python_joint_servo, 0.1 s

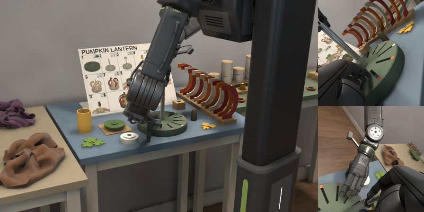R joints 74 28 -114 94 105 -32 -50, 406 -4 979, -2 0 -100, -17 99 0, 12, tips 13 22 105, 13 56 105, 5 37 61, -8 35 53, -19 34 47. L joints -5 31 -38 86 83 -25 -74, 349 92 825, 15 -26 -95, -48 83 -30, 81, tips 13 11 103, 18 -90 104, 3 -90 105, -11 -90 102, -24 -88 86. Torso joints 931. Base. Camera -771 1034 1472, 71 -61 -35, -65 -76 1
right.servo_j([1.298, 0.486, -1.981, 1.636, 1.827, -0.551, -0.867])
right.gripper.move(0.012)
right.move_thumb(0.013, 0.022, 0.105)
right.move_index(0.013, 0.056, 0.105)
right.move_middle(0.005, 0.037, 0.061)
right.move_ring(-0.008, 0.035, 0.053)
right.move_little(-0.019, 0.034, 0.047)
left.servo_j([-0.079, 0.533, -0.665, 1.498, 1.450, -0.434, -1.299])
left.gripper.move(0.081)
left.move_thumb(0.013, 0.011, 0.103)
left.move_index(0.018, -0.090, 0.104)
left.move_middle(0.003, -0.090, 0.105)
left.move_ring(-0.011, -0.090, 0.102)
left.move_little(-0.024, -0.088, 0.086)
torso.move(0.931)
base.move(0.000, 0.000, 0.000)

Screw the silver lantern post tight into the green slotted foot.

right.servo_j([1.298, 0.486, -1.979, 1.633, 1.830, -0.554, -0.870])
right.move_index(0.013, 0.057, 0.106)
right.move_middle(0.005, 0.037, 0.062)
right.move_ring(-0.008, 0.034, 0.055)
right.move_little(-0.018, 0.033, 0.049)
left.servo_j([-0.061, 0.525, -0.682, 1.474, 1.395, -0.440, -1.241])
left.gripper.move(0.073)
left.move_thumb(0.013, 0.010, 0.104)
left.move_index(0.017, -0.090, 0.104)
left.move_middle(0.003, -0.075, 0.108)
